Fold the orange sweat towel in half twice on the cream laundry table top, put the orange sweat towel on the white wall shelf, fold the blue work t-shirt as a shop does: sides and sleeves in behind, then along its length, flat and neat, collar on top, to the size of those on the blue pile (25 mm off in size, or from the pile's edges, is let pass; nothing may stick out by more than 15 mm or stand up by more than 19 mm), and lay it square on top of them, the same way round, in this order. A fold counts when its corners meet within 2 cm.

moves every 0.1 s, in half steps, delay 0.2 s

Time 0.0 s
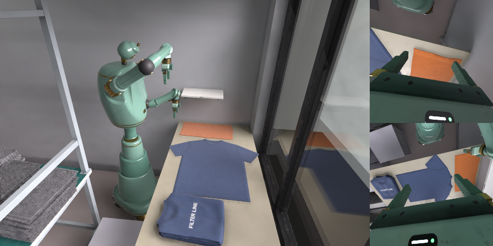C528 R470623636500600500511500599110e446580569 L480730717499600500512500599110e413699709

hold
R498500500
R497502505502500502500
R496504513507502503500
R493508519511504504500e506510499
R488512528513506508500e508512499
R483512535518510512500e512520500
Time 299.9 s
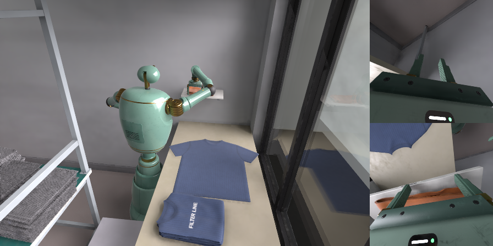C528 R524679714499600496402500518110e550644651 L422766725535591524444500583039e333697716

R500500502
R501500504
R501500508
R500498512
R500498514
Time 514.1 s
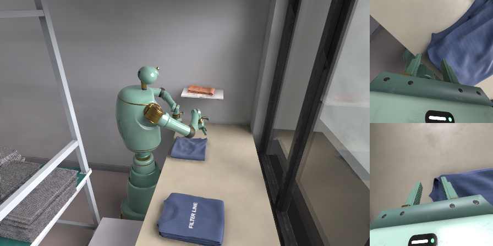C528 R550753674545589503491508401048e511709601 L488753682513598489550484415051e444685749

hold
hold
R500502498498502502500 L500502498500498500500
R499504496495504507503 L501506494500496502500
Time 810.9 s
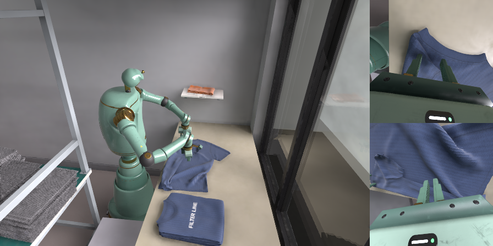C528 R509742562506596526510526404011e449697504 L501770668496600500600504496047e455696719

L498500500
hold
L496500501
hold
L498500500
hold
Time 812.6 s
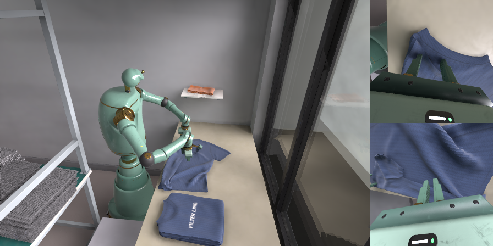C528 R509742562506596526510526404011e449697504 L501772668495600500600505496047e455697718

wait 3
L500504500500500502500
L498504500501500504506
L494504501
L492504501500500500506
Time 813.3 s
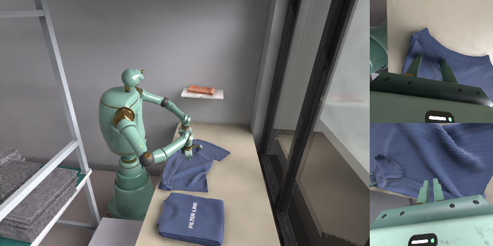C528 R509742562506596526510526404011e449697504 L501772668494600500600506496052e455697718

L490504501
L490504501500500498506
L490504501
L490504501500500500506
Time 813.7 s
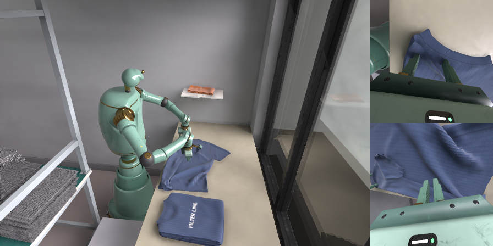C528 R509742562506596526510526404011e449697504 L499772668495600500600505496064e454697719

L490504499
L492504499
hold
hold
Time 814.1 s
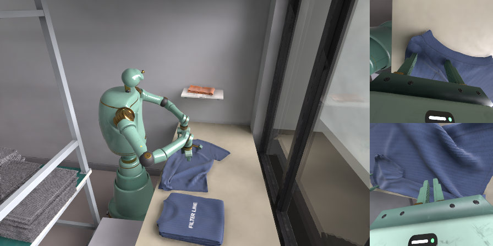C528 R509742562506596526510526404011e449697504 L498772668496600500600504496070e453697720

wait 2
L496504501500500500506
L492506501
L488504502500500502512
L488504502
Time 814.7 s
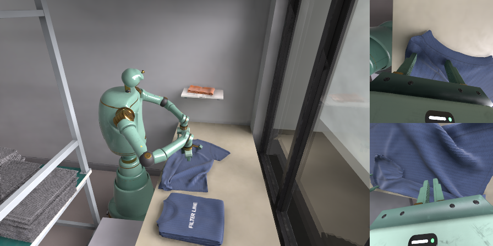C528 R509742562506596526510526404011e449697504 L498772668496600500600504496076e453697720

L490506501500500500507
L488504502
L488504502500500500507
L490504501
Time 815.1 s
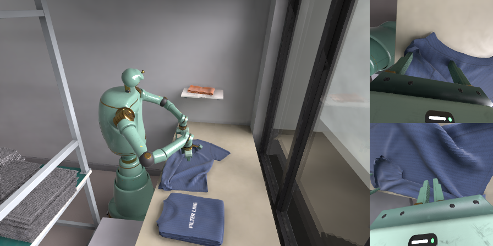C528 R509742562506596526510526404011e449697504 L496772668497600500600503496090e452697722

L490504501500500502506
L488504500
L490506499500500502505
L490504501
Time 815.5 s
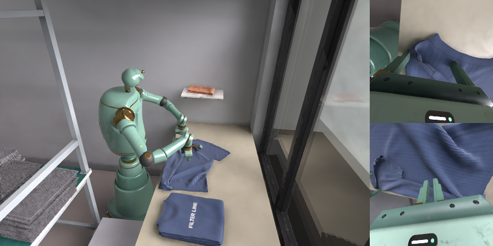C528 R509742562506596526510526404011e449697504 L494772668497600500600503496103e451697723

L490504501
hold
hold
L496506501
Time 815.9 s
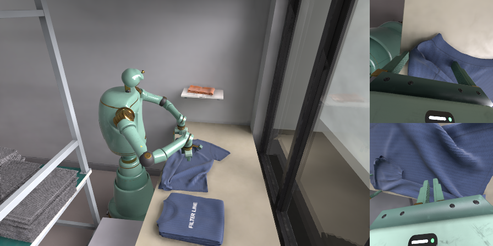C528 R509742562506596526510526404011e449697504 L493772669498600500600502496108e451697723

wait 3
L496504501
L496494501
L496482501
L498468498498500502500
L500458498498500500487
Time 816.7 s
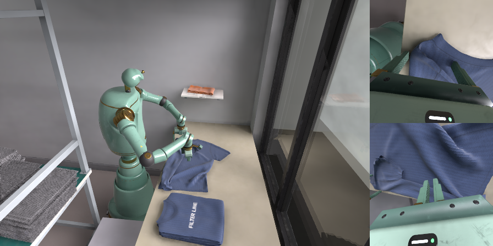C528 R509742562506596526510526404011e449697504 L493770669497600500600503496108e451697724

L507454493
L516456486500500500486
L530460469500500498500
L543464459500500498485
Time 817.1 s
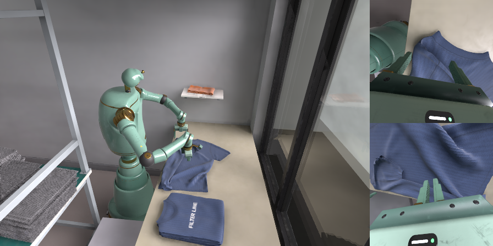C528 R509742562506596526510526404011e449697504 L494761667497600499600503496081e453692724

L546472453
L545478451500500498489
L543482451
L540486454502500498490
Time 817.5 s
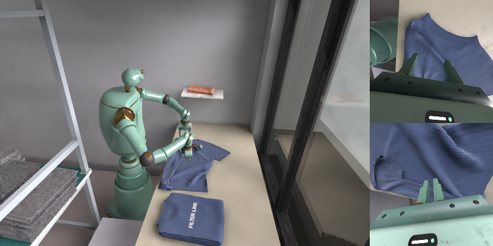C528 R509742562506596526510526404011e449697504 L504755657498600499600502496055e461690715

L538488454
L537490452500500500492
L534494455
L529496461500500498496
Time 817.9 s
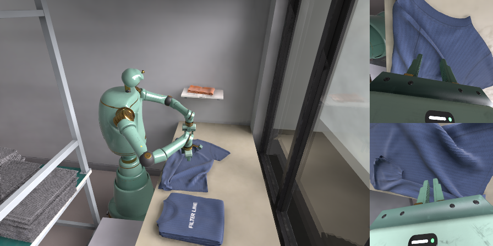C528 R509742562506596526510526404011e449697504 L513752647498600500600502496037e467688702

L522496471
L515498478
L506498489
L502498498
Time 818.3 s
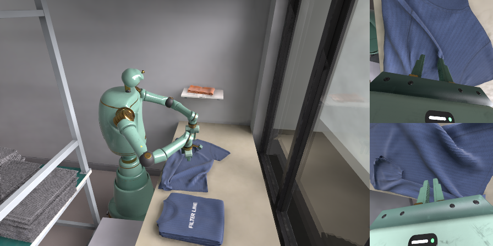C528 R509742562506596526510526404011e449697504 L518752640498600500600502496033e469688693

hold
hold
L499504494500500498497
L499510490500502498492
L498516484500504498500
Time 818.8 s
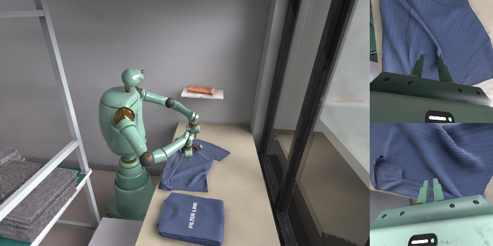C528 R509742562506596526510526404011e449697504 L518752640499600500600501496033e469688692

L497518482499504496493
L499522480499506494500
L499526480499508494492
L502526484499508494500
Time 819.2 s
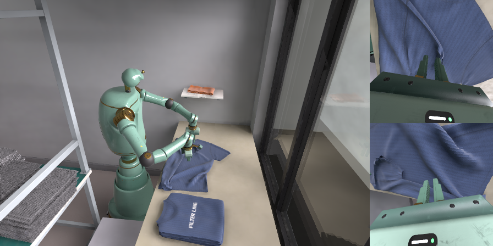C528 R509742562506596526510526404011e449697504 L518755636501600500600499493018e469690689

L502526488499506494500
L505528491499504494500
L511526494499502494500
L520524495499500494500
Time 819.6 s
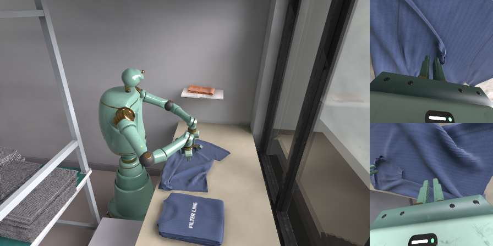C528 R509742562506596526510526404011e449697504 L519762632506600499599494488010e468694686

L526522496499500494503
L530516498499500492503
L532510499499500490495
L535506501498500488500
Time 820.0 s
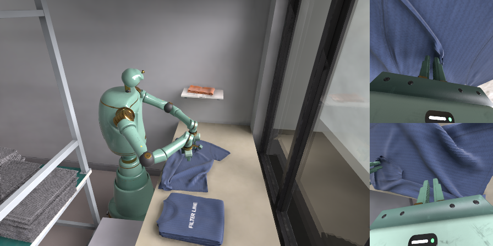C528 R509742562506596526510526404011e449697504 L523767632509600499599491488013e467695681

L536506501499500490500
L535510503499500490500
L533512501499500492500
L532504499499500492500
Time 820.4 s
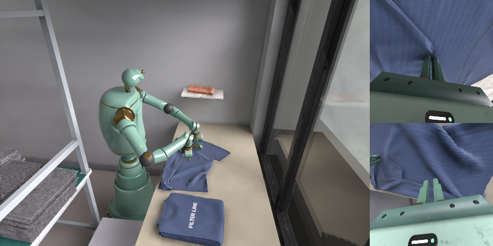C528 R509742562506596526510526404011e449697504 L531769632516599497598484488006e467695676

L529494494499500492500
L519484491
L505476491496500499500
L498472488494502499500
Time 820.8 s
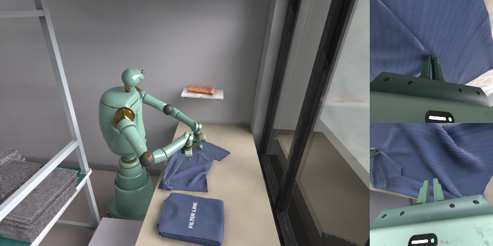C528 R509742562506596526510526404011e449697504 L537769631521598496597479488006e467694670

L498472488492502499500
L498470486492502501500
L496468486494502501500
L496468484494502501500
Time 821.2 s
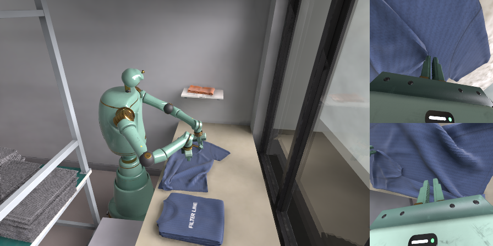C528 R509742562506596526510526404011e449697504 L537764628521597491597478488006e468693674

L496470486
L497476490496500501500
L497484492496500501500
L497492496
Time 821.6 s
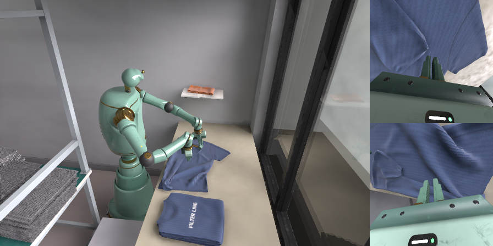C528 R509742562506596526510526404011e449697504 L537757625520597488597478488006e469691677

hold
hold
L495498507500496502500
L490494514501492506504
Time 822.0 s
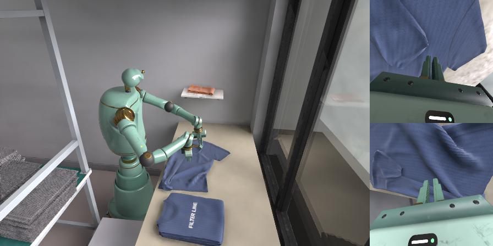C528 R509742562506596526510526404011e449697504 L536756625520597487597478488006e469691677

L483492521501486508500e503492524
L478492527501482510508
L473494536502478512500
L470494541502474514504
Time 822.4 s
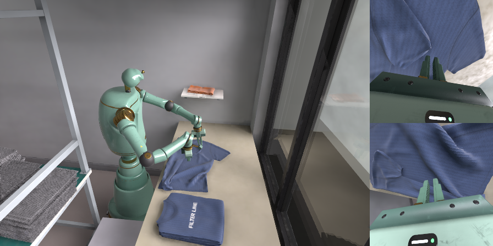C528 R509742562506596526510526404011e449697504 L533755629516598489599483497014e470690682

L468494541502474514500
L466494541502474514504
L466496541502472516500
L466498541502472516503
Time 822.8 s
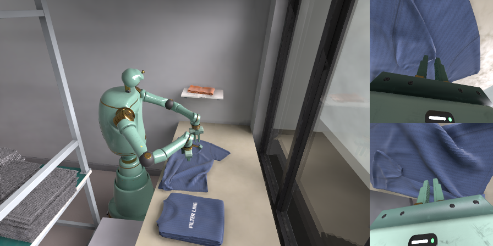C528 R509742562506596526510526404011e449697504 L527753638509599493598493516022e469690691

L466500541502472512500
L464502542503472508503
L464504542503472506500
L464506542503470504504
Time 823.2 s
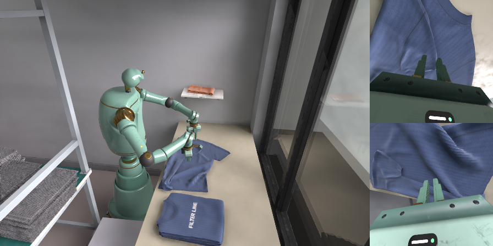C528 R509742562506596526510526404011e449697504 L519753647502600496593500537028e467689700

L464510542505470503500
L463512540505470503500
L465512537502474502500
L470510533502478502504
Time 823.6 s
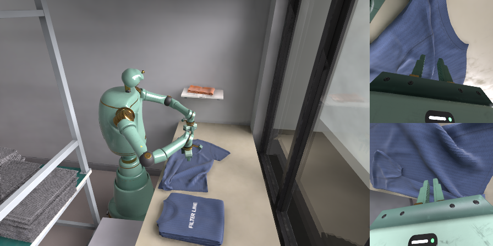C528 R509742562506596526510526404011e449697504 L512755656501600499582500557032e463690710

L477508526502482502500
L484506516500488502500
L491504507500494502500
L496500503
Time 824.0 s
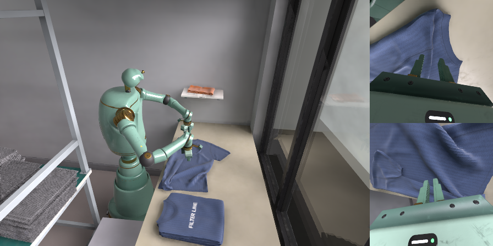C528 R509742562506596526510526404011e449697504 L507757661500600500574500567036e460690716

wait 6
L500498500
hold
hold
hold
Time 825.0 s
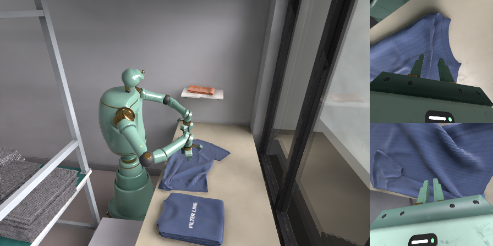C528 R509742562506596526510526404011e449697504 L507757662500600500573500568036e460690716

L498502500500498500500
L496506501500496500500
L492512501500494500500
L490516501500492500497
L490518503500492500500
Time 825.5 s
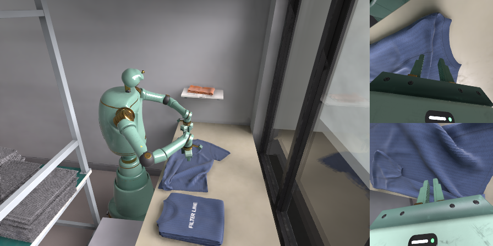C528 R509742562506596526510526404011e449697504 L506759662499600500572500570036e459691716

L490520503500490500500
L492522501500488500500
L494522501500490500500
L496522501500494498500
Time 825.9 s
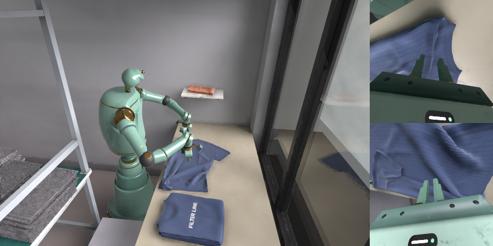C528 R509742562506596526510526404011e449697504 L504763662499600500566501575033e458693716

L496522501500496498500
L498520500
L500518500
L498514498
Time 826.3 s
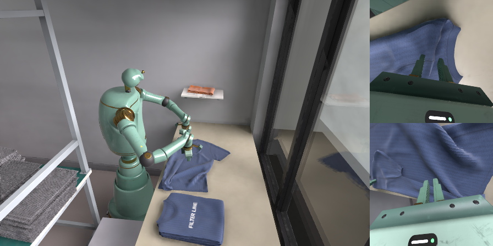C528 R509742562506596526510526404011e449697504 L503768663500600500563500577033e457695716

L498510498
hold
hold
hold
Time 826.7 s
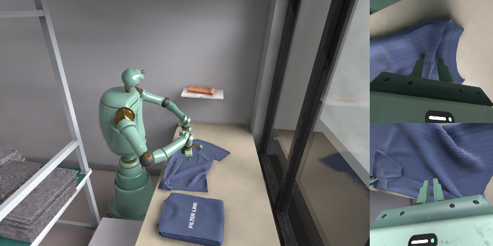C528 R509742562506596526510526404011e449697504 L503771662500600500563500577033e457697715

L500498500500500500489
hold
hold
hold
L498500500500500500490
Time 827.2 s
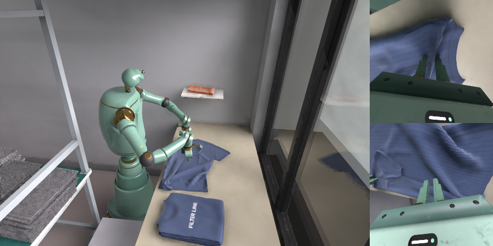C528 R509742562506596526510526404011e449697504 L503771662500600500563500577022e457697715

hold
L500500500500500500497
hold
L500498500500500500495
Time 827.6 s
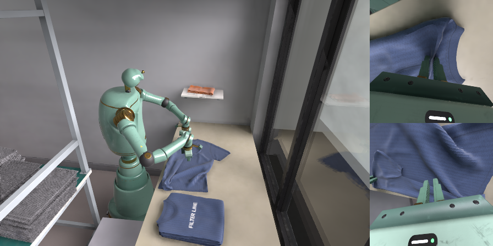C528 R509742562506596526510526404011e449697504 L503771662500600500563500577008e457697715

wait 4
L498500500
hold
hold
hold
L498496500
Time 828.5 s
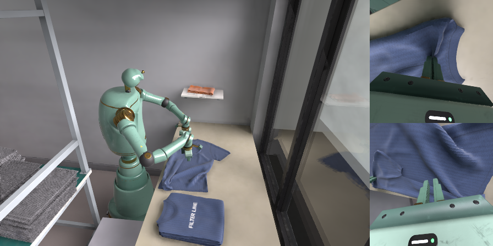C528 R509742562506596526510526404011e449697504 L503771662500600500563500577003e457697715

L498492500
L498486502
L496482503
L492480501
L490480501
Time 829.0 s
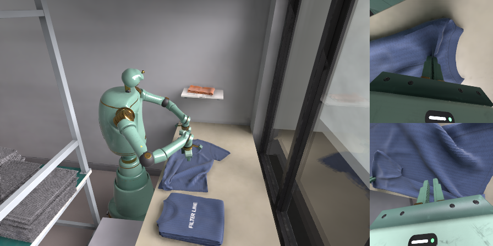C528 R509742562506596526510526404011e449697504 L503768663500600500563500577003e457695716

L486482504
L484486504
L480488505
L479488505
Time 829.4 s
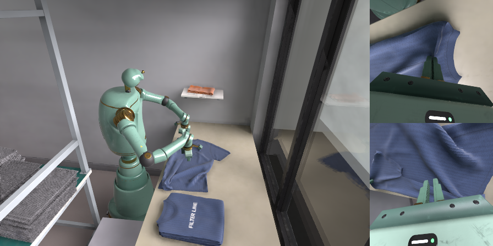C528 R509742562506596526510526404011e449697504 L501765663500600500563500577003e456693719

L476490503
L475494506
L477498505
L479502505
